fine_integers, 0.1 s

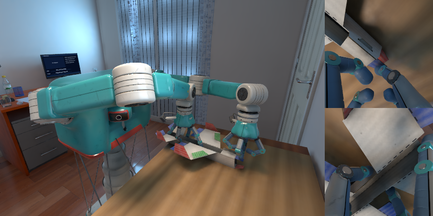R 374 62 843, 0 0 -100, 17 99 -1, 26, tips 0 -21 122, 83 0 119, 0 19 122, -82 0 119. L 601 25 861, 0 -16 -99, 16 98 -16, 6, tips 0 0 124, 20 0 91, 0 -20 91, -19 0 91. Base. Camera 615 -522 1220, -48 81 -34, 87 50 -3
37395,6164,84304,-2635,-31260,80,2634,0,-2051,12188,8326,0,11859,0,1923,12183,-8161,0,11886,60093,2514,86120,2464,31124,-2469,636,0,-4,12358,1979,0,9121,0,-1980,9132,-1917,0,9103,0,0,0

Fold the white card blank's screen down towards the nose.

37376,6177,84318,-2636,-31263,82,1184,0,-1803,12090,8712,0,11542,0,1444,11996,-8126,0,11905,60034,2592,85078,2431,31289,-3904,578,0,-24,12294,1964,0,9105,0,-2042,9197,-1905,0,9106,8,0,0
